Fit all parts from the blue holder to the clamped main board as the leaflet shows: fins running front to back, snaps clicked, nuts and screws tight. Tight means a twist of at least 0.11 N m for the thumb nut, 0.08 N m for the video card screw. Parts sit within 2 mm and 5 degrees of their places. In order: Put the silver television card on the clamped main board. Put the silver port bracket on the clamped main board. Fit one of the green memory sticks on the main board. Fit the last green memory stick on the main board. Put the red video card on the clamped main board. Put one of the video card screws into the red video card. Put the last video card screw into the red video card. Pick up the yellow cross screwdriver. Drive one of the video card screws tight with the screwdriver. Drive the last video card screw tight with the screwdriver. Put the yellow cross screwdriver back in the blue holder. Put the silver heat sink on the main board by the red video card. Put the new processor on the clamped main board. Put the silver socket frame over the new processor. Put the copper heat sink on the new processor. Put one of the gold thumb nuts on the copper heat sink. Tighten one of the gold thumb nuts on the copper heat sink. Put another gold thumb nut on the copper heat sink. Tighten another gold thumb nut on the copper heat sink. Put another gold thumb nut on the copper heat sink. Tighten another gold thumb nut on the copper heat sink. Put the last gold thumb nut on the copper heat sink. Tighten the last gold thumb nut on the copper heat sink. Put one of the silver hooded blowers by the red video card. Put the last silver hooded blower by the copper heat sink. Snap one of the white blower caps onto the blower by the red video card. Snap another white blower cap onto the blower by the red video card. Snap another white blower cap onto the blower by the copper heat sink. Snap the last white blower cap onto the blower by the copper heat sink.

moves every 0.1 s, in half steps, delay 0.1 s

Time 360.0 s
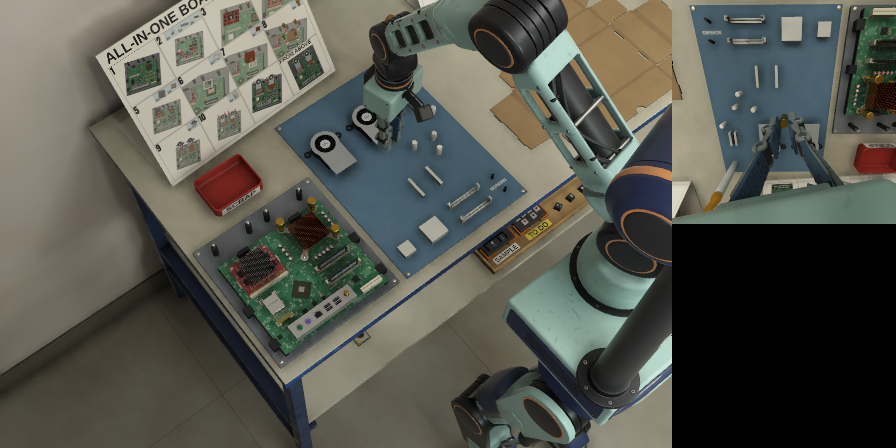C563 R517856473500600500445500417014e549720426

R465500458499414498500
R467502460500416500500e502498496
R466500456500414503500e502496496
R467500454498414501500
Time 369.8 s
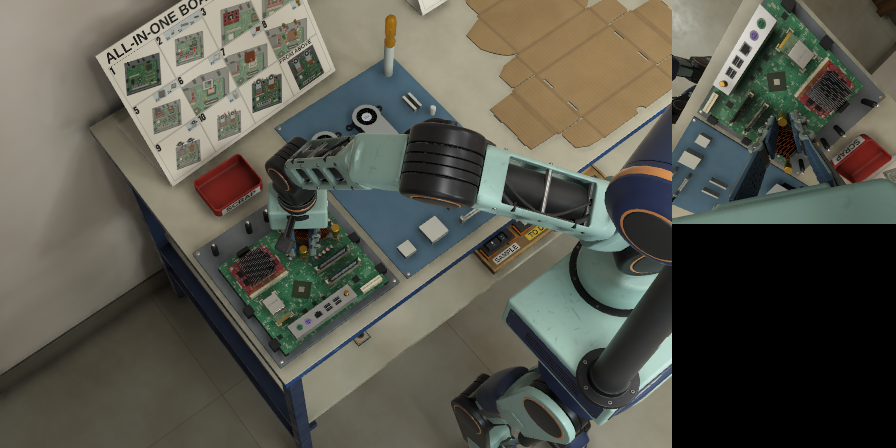C563 R478868425500600501401500486023e526736386

R500500500499392498500
R500500500500392497500
R502500499502390499500e507490532
R500498500500394500500
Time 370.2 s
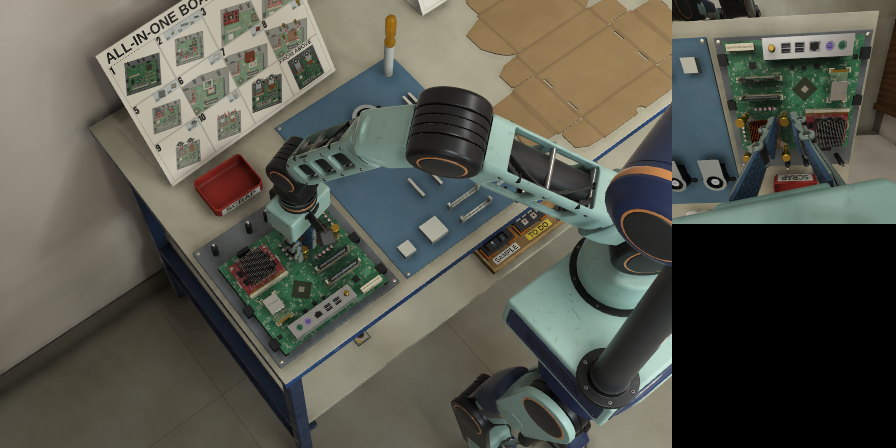C563 R478868425500600501444501417023e528733395

R501500502499392498500
R501502502500392497500
R500500500502392499500
R499500498500392500500
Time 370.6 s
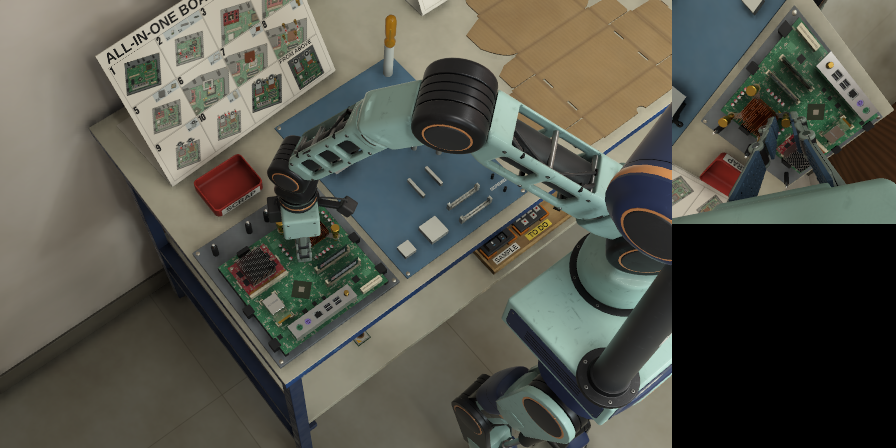C563 R478868425500600501523501403023e530731403

R500500500499392498500
R500500500499392498500e510502533
R500500500500392500500
R500500497500390500500
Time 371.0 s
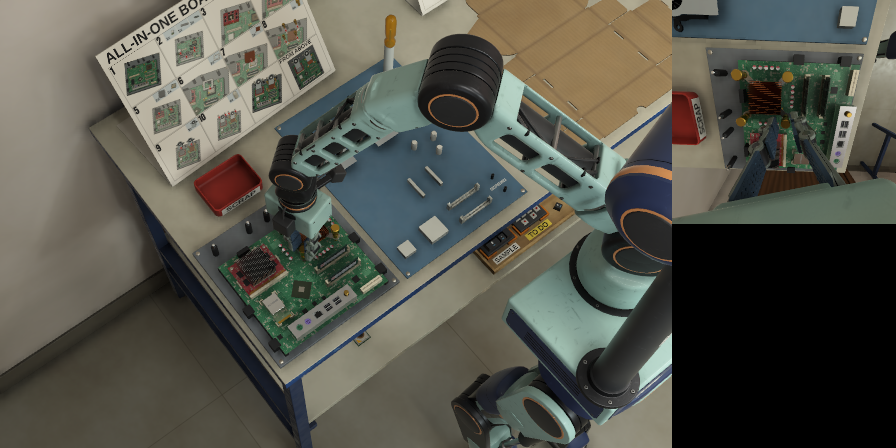C563 R478868425500600501588500452023e532731412

R500500500500392500500
R500500500500392500500
R500500500500392500500
R502502499500392500500
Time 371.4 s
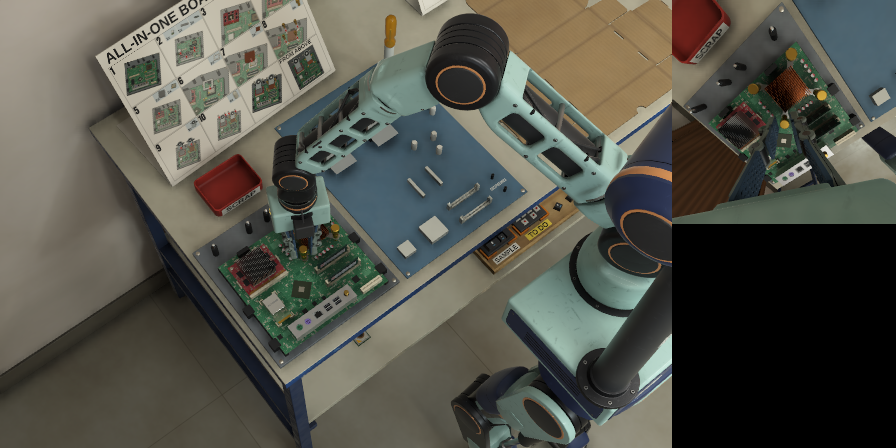C563 R478868425500600501595500532023e535732421

R502502499500392500500
R499500498500392500500e508510534
R499500498500392500500
R500500497500400500500
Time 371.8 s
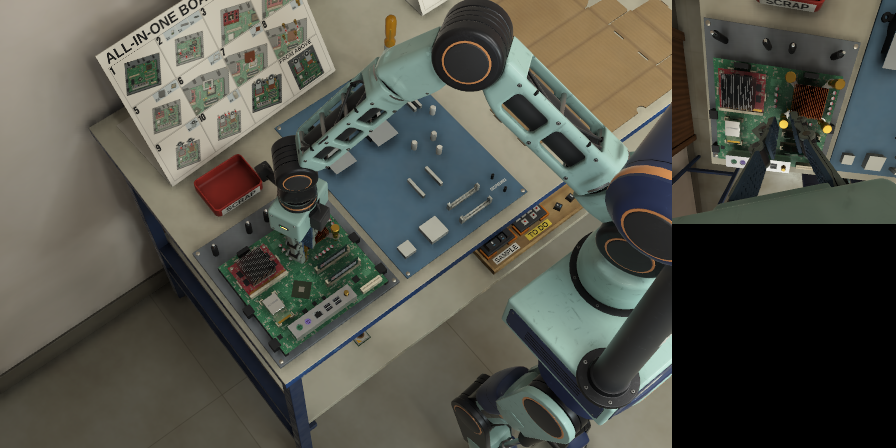C563 R478868425500600501540499592023e538734429

R500500500500438500500e510514530
R500500500500478500500
R500500500
R500500500500500500477
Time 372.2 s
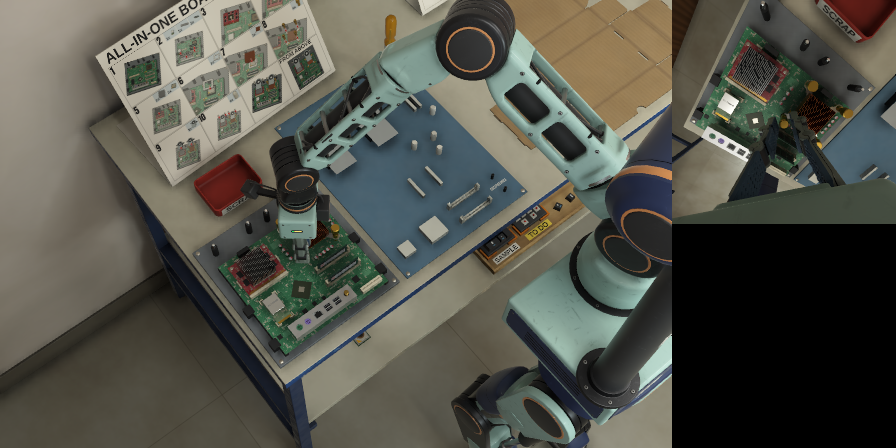C563 R478868425500600501502499600023e539736435

hold
hold
hold
hold
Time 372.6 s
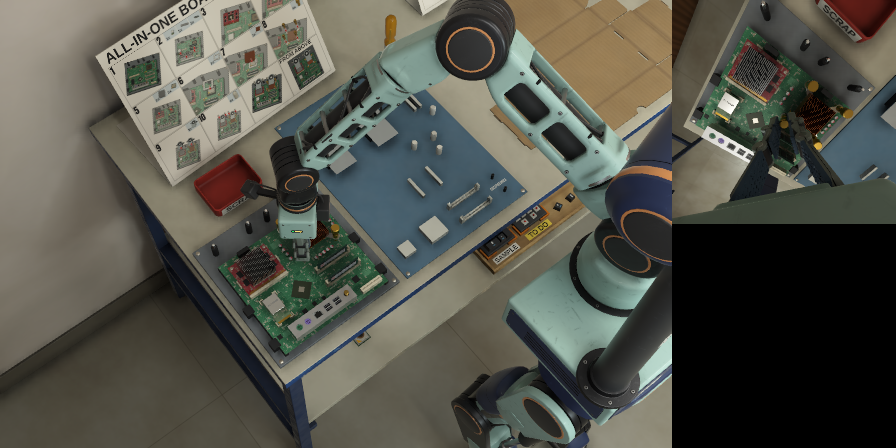C563 R478868425500600501502499600015e539736435

hold
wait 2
R500500500500546500500
R500500500500594500500
R501500502500608500500
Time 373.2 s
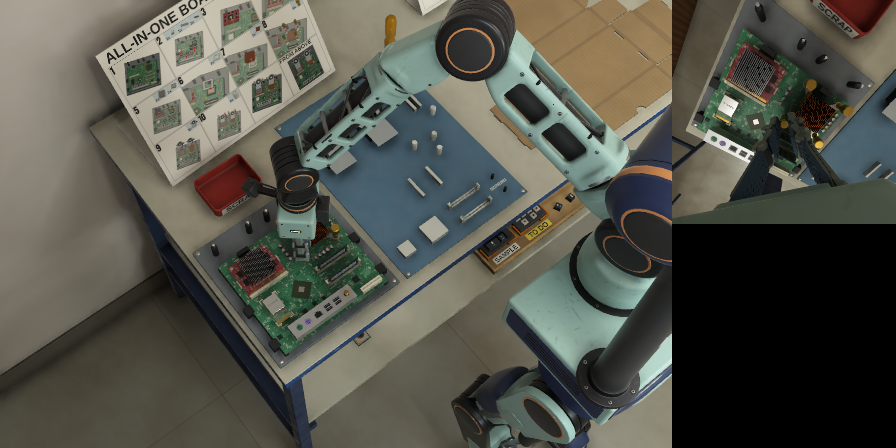C563 R478868425500600501516499599014e539736433

R501500502500610500500
R501500502500608500500
R501500502500606500500
R500500503500608500500
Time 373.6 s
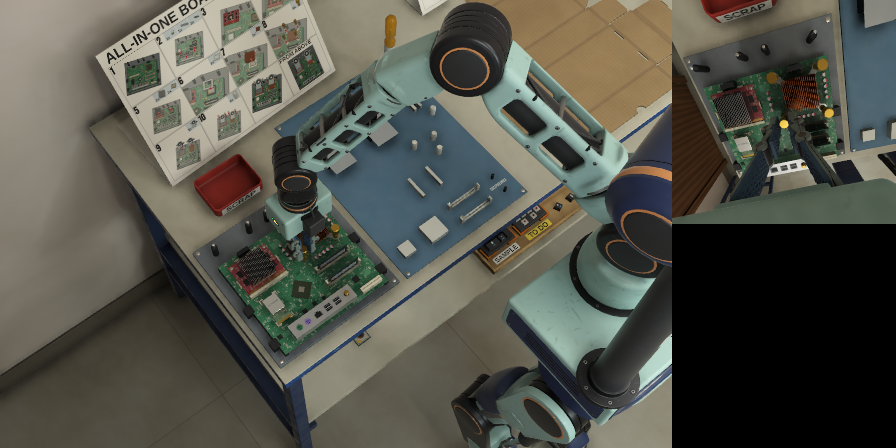C563 R478868425500600501584500554014e537733426

R500500503500610500500
R500500503500610500500e486492453
R500500503501610502500
R498498501503608500500
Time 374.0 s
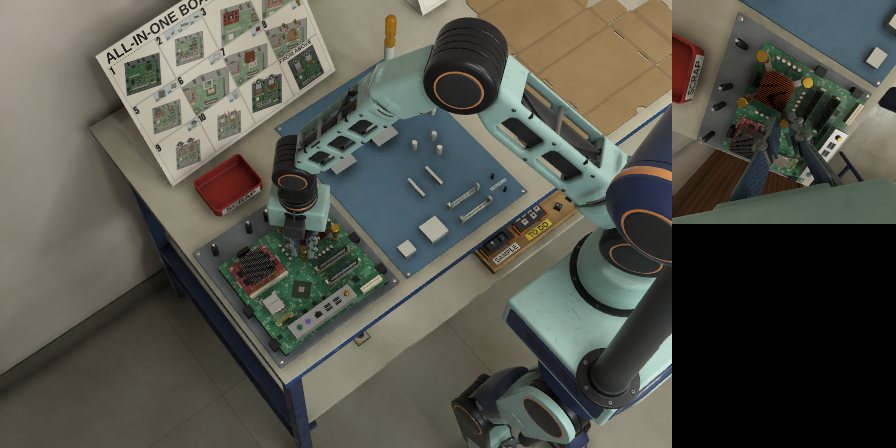C563 R478868425500600500596500474014e534731417

R498498504502606499500
R498498504501606502500
R498498504501610502500
R498498504501610502500
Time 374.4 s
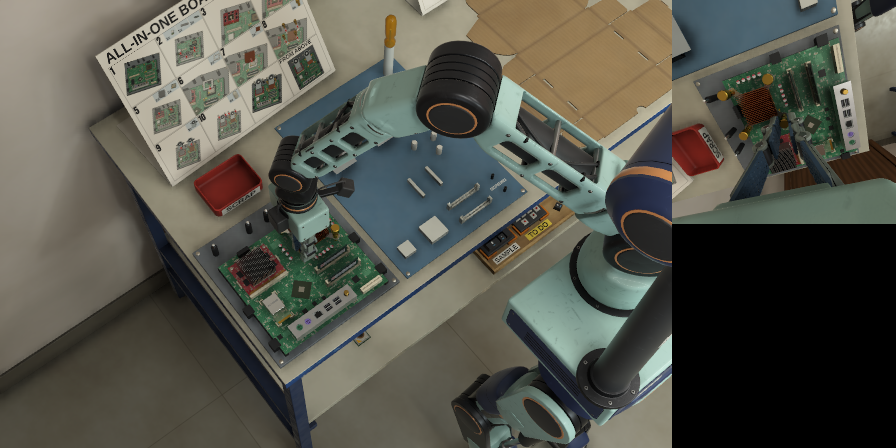C563 R479868425500600500547500411014e532731408

R498498504501608502500
R498498504501608502500
R496498505501610502500
R496498505501608502500
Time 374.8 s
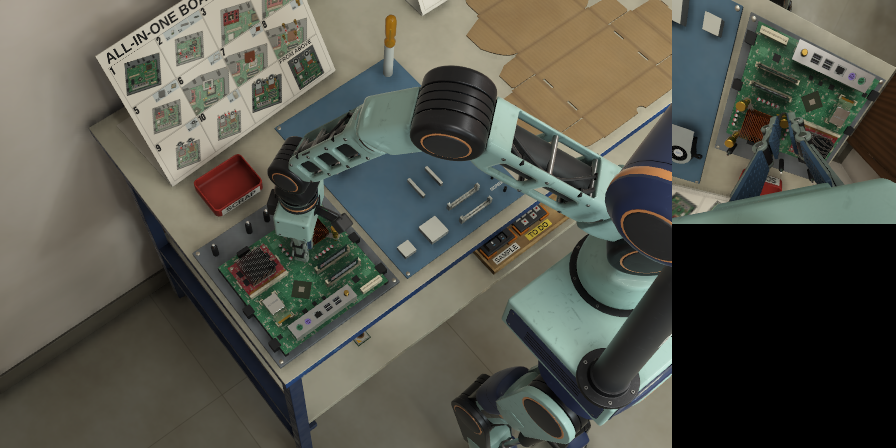C563 R479868425500600500465500406014e529731400

R496498505501608502500e489512453
R496498505501608502500
R498498507501610502500
R498498507502608503500
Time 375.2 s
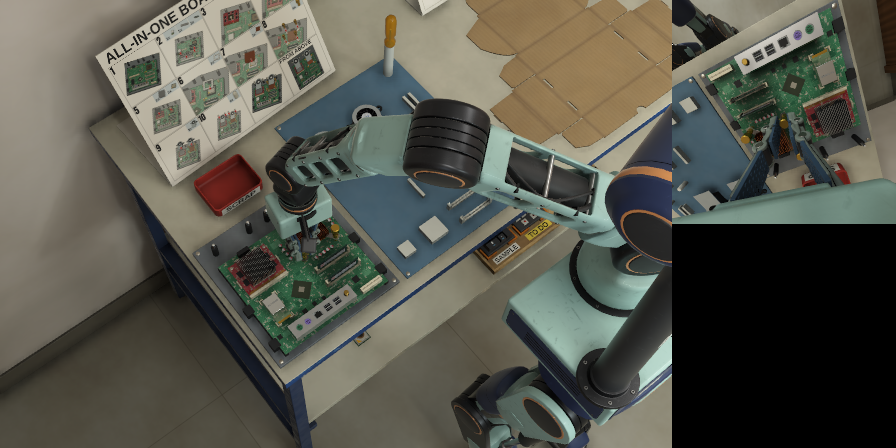C563 R479868424501600500407501463014e527734391

R498498507502610503500
R498496507501610502500
R498496507501608502500
R498496507501610502500e490524455
